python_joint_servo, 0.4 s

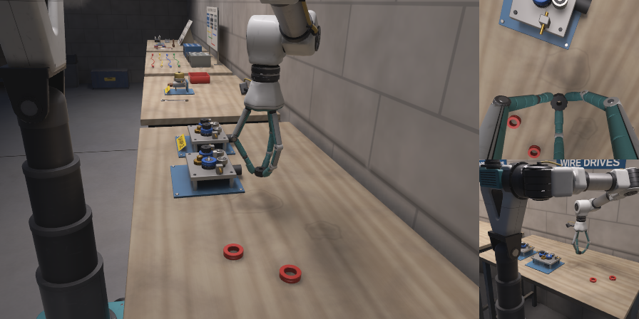R joints 93 34 -117 96 -91 65 -111, 481 -99 932, 0 0 -100, 99 -12 0, 23, tips 0 -18 199, 15 9 199, -17 9 199. Torso joints 487. Base. Camera 308 -872 1281, 15 91 -38, 99 -15 2
arm.servo_j([1.625, 0.590, -2.047, 1.679, -1.580, 1.126, -1.941])
arm.gripper.move(0.023)
arm.move_thumb(0.000, -0.018, 0.199)
arm.move_index(0.015, 0.009, 0.199)
arm.move_middle(-0.017, 0.009, 0.199)
torso.move(0.487)
base.move(0.000, 0.000, 0.000)

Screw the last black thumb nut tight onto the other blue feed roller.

arm.servo_j([1.637, 0.397, -2.011, 1.780, -1.599, 1.155, -2.372])
arm.gripper.move(0.009)
arm.move_thumb(0.000, -0.007, 0.195)
arm.move_index(0.001, 0.000, 0.194)
arm.move_middle(-0.003, 0.001, 0.194)
